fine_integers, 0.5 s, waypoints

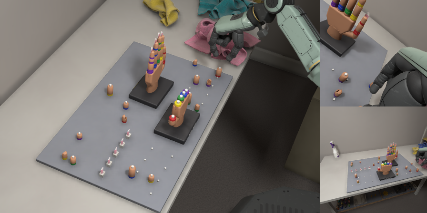R 411 -273 112, 0 1 -100, 97 -25 0, 12, tips 20 34 148, 21 78 149, 8 53 90, -14 49 79. Base. Camera 523 1120 1154, 3 -73 -69, -98 -14 10
41133,-27342,11195,-24828,-19168,-52,1246,1973,3378,14835,2064,7805,14949,803,5262,8970,-1352,4866,7946,0,0,0

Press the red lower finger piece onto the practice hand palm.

40880,-27970,9709,-24916,-19045,79,1287,1988,3344,14840,2045,7849,14950,796,5246,9044,-1352,4808,7904,-21,0,1
